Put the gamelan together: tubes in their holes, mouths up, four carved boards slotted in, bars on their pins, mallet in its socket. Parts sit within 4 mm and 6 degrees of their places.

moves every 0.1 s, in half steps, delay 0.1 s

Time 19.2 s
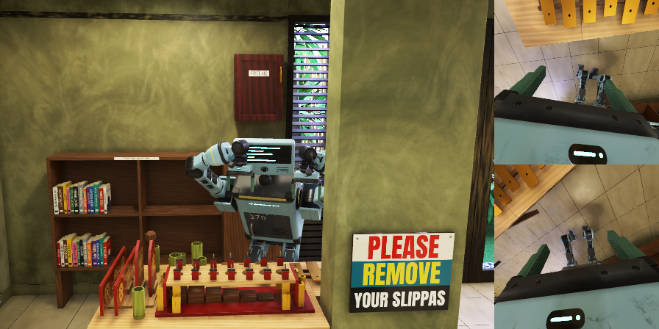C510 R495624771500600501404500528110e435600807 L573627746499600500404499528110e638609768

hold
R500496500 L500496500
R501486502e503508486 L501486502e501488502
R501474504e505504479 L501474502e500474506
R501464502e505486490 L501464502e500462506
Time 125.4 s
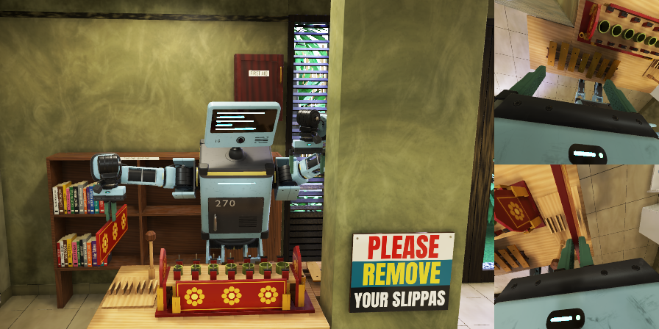C510 R376620649502600500400502501011e352591718 L562581670499600499400499493110e611563718

R583470504500532500500
R590492506500536500500
R591500508500536500500
R593502507500536500500e522478472
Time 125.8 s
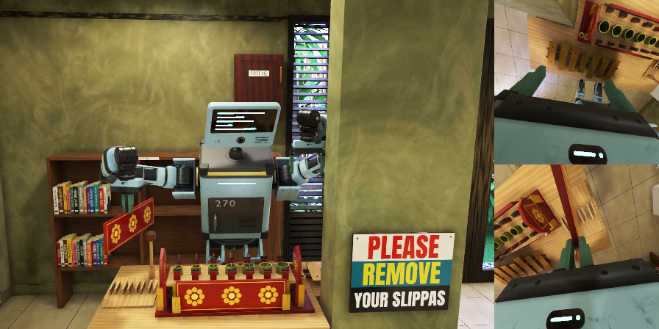C510 R397617651501600499405501530011e356588712 L562581670499600499400499493110e611563718

R593500507500538500500
R591500508500538500500
R591500508499536498500
R591500508499536498500
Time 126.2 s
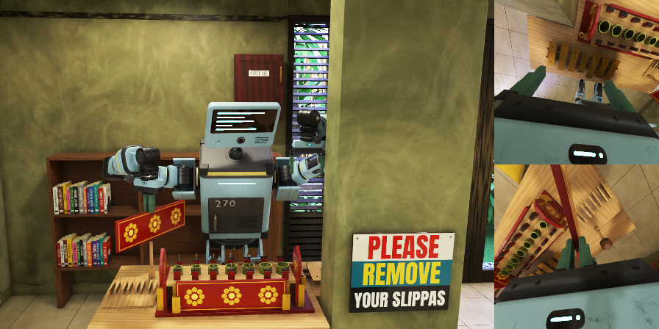C510 R414617652500600499415501553011e362584705 L562581670499600499400499493110e611563718

R591500508500538500500
R591500508500538500500e543474462
R593500509500538500500e550470462
R592500510498536501500e554470462
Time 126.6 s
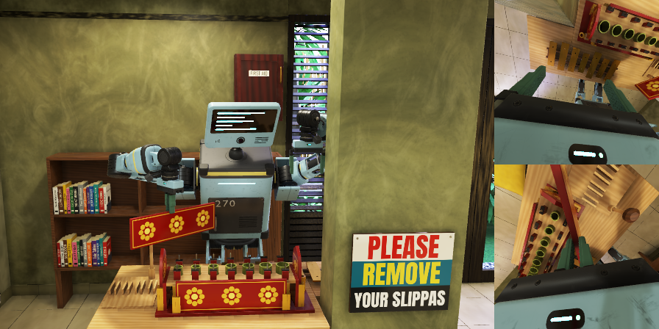C510 R434618654499600499434500575011e372579696 L562581670499600499400499493110e611563718

R592500510498536501500
R592500510499538498500
R592500510499538498500
R592500510500536500500e571474468
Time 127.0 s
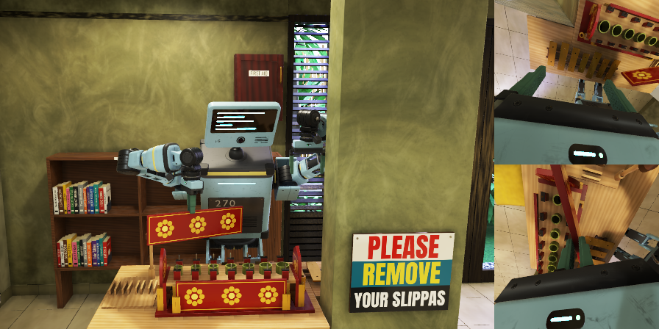C510 R454618656498600498458501591011e385574687 L562581670499600499400499493110e611563718

R592500510500536500500e575474471
R592506510500538500500e575482473
R589518509499536498500e574488476
R572550509499528498500e562506476
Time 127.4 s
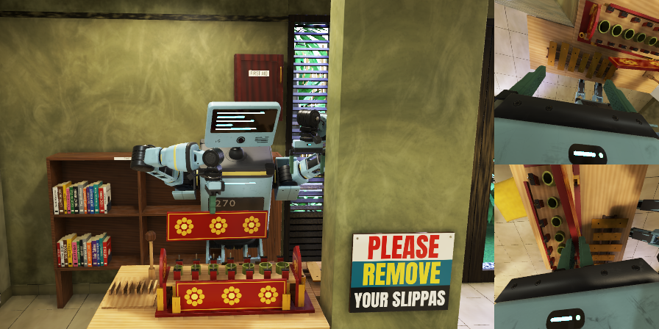C510 R474620658497600499484500599011e402569681 L562581670499600499400499493110e611563718

R550578507500520500500e541522478
R523600504e519540478
R507604502e504544481
R498594501
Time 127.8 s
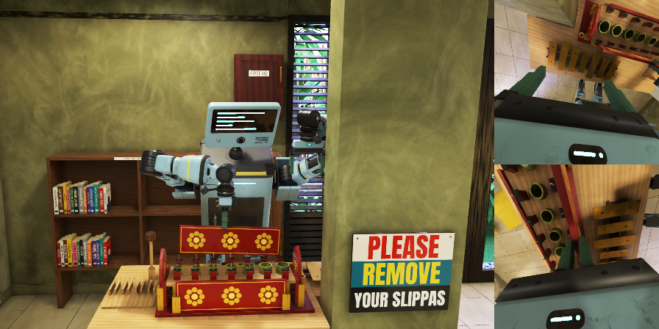C510 R481640659497600499494501600011e408576676 L562581670499600499400499493110e611563718

R499576503
R501540502
hold
R500498500
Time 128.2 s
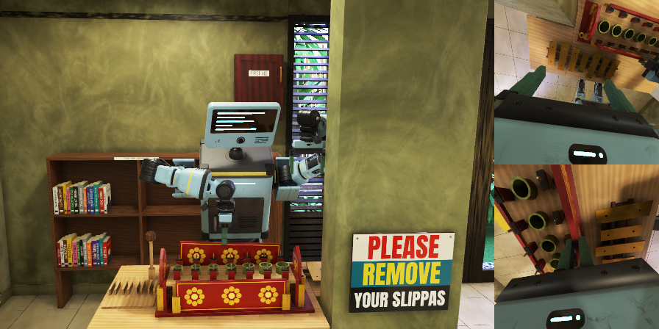C510 R480651659497600499493500600011e408582675 L562581670499600499400499493110e611563718

hold
hold
R500504496501500497500
R499510492
R500514494499502498500
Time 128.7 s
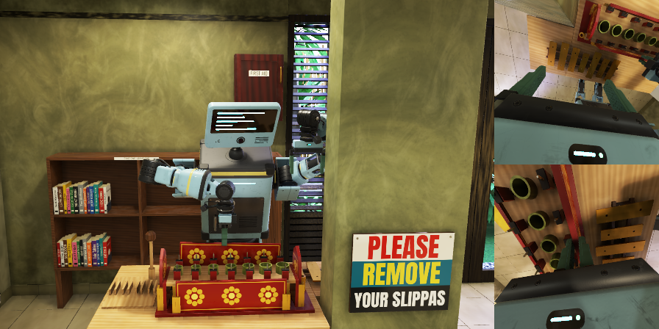C510 R480652658498600500493500600011e408583674 L562581670499600499400499493110e611563718

R501512497
R500514500
R500514500
R504510499
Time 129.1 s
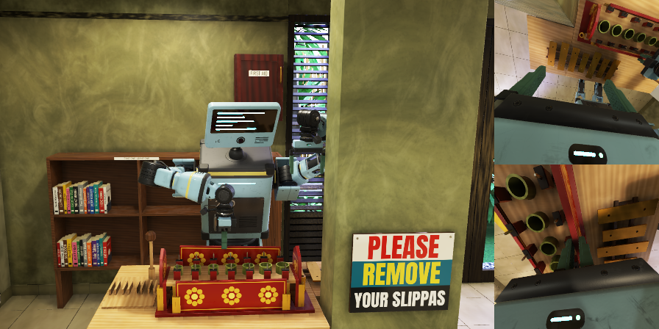C510 R480656658498600500494500600011e408585674 L562581670499600499400499493110e611563718

R506506500
R504508500
R500512500499500498500
R496512501500500496500
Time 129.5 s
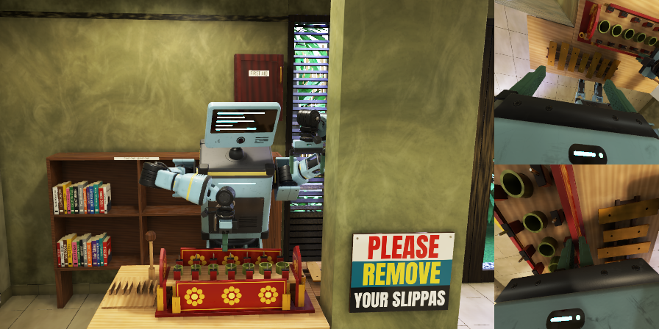C510 R481658658499600500494500600011e408586673 L562581670499600499400499493110e611563718

R494512502502500495500
hold
hold
R500498500
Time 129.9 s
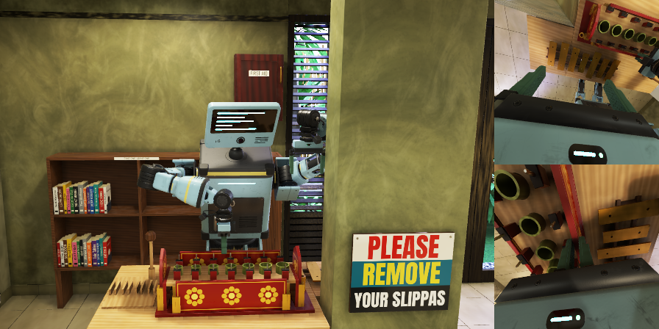C510 R480659658501600501494500600011e407587674 L562581670499600499400499493110e611563718

hold
R500502500
R500520500
R500542500e507516495
R498554501
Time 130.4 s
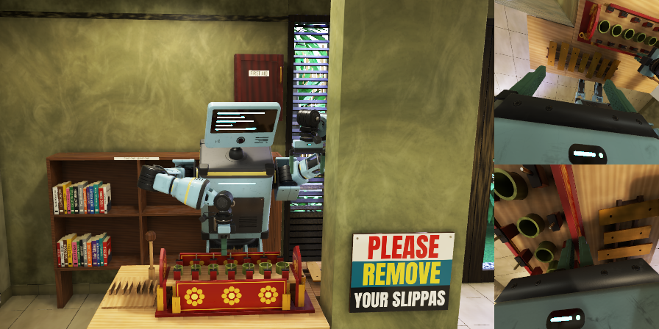C510 R480666658501600501494500600011e407589673 L562581670499600499400499493110e611563718

R498550501501500497500
R501528502
hold
hold
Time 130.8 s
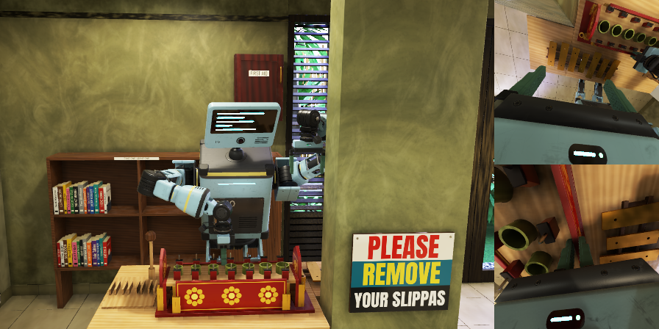C510 R480671658502600501494499600011e408593672 L562581670499600499400499493110e611563718

hold
hold
R500500500500500500510
R500500500500500500508
hold
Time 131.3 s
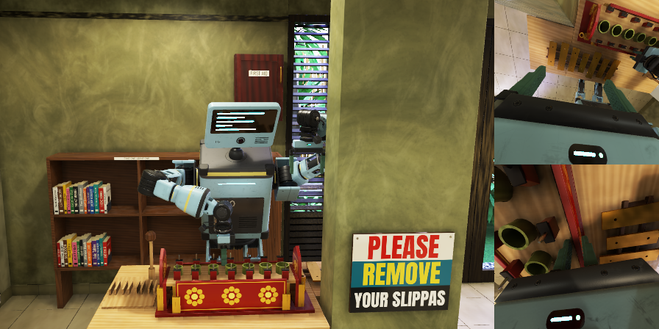C510 R480671658501600501494499600019e408593672 L562581670499600499400499493110e611563718

hold
R500496500
R500476500
R498454501
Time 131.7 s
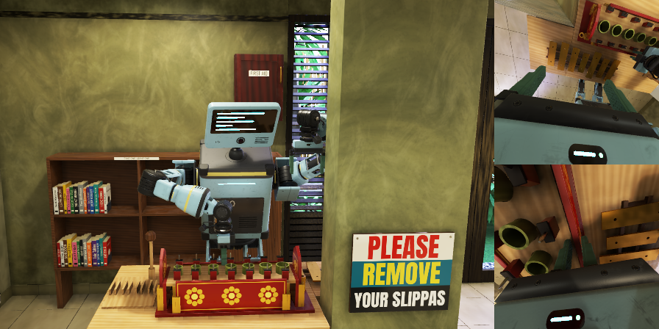C510 R480668658502600501494499600019e407592672 L562581670499600499400499493110e611563718

R495434510500492500500
R492428523500484500500
R488456537500474500500
R487494546500466500540e486486508
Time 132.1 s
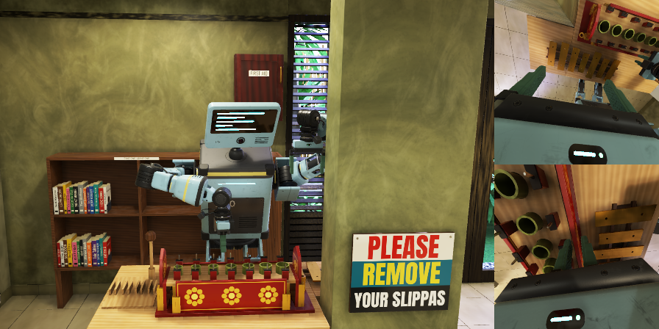C510 R478657664502600501479499598019e403586675 L562581670499600499400499493110e611563718

R490516547500464500540e491498504
R493522548500464500540
R495528547501462502529
R499524543500462500500
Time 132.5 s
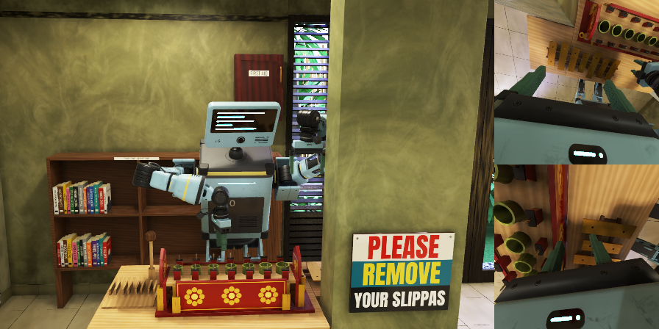C510 R477662674501600501453500588063e402587675 L562581670499600499400499493110e611563718

R504524544500464500500
R508524542500464500500
R511526539500462500500
R512526538500462500500
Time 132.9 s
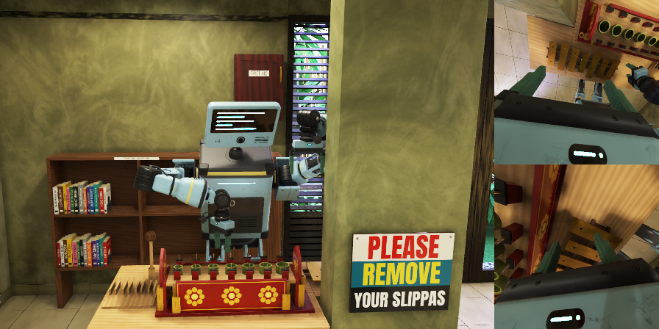C510 R478666682501600501433500574063e404590674 L562581670499600499400499493110e611563718

R518524536500464500500
R522524534500464500500
R523526532501464502500e541508491
R527526530500462500500
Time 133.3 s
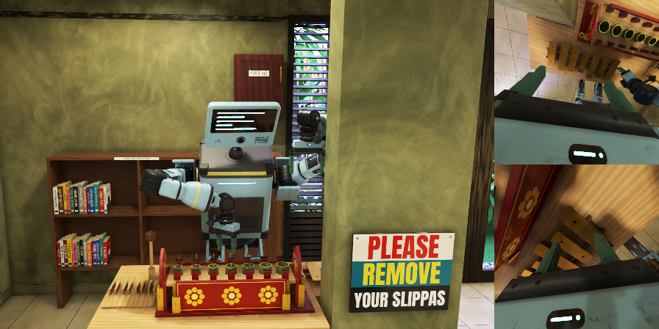C510 R483673690500600501413500550063e411593672 L562581670499600499400499493110e611563718

R532524528500462500500
R534524528500464500500
R538524526500464500500
R542526525500464500500
